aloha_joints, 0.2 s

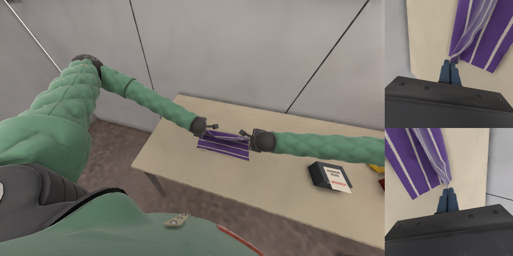R joints 84 51 -114 132 26 -73 9, 646 -174 120, 63 0 -78, 78 0 63, 2. L joints 89 41 -120 128 27 -73 16, 661 120 105, 63 0 -78, -78 0 -63, 2. Torso joints 761. Base. Head 17 49. Camera 138 22 717, 62 20 -76, 29 -96 0
[1.545, 0.721, -2.093, 2.233, 0.478, -1.275, 0.284, 0.02, 1.468, 0.883, -1.993, 2.299, 0.447, -1.277, 0.151, 0.01, 0.761, 0.000, 0.000, 0.000, 0.299, 0.849]

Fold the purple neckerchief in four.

[1.497, 0.718, -2.109, 2.259, 0.355, -1.330, 0.338, 0.03, 1.417, 0.890, -2.011, 2.328, 0.320, -1.313, 0.200, 0.02, 0.761, 0.000, 0.000, 0.000, 0.297, 0.849]
